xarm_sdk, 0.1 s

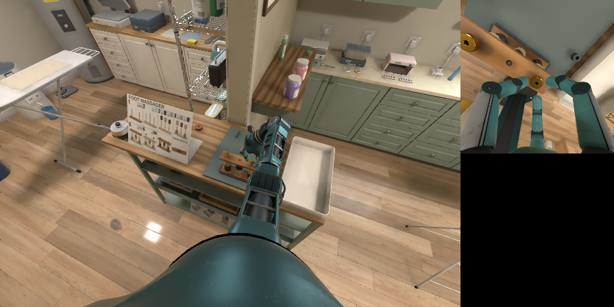R 617 -39 182, 0 -1 -100, -19 -98 1, 36, tips 0 -26 153, 23 13 153, -22 13 152. Base. Camera 104 8 888, 60 7 -79, 12 -99 0
arm.set_servo_cartesian([617.0, -38.5, 181.7, 179.4, -0.1, -10.9])
arm.set_gripper_position(205)
arm.move_thumb(0.0, -26.4, 152.9)
arm.move_index(22.6, 13.0, 152.5)
arm.move_middle(-22.5, 13.0, 152.2)
base.move(0.0, 0.0, 0.0)

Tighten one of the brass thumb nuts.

arm.set_servo_cartesian([618.0, -37.3, 176.6, 179.9, 0.0, 5.6])
arm.set_gripper_position(206)
arm.move_thumb(0.0, -26.6, 152.8)
arm.move_index(22.8, 13.4, 152.3)
arm.move_middle(-22.3, 13.3, 152.2)
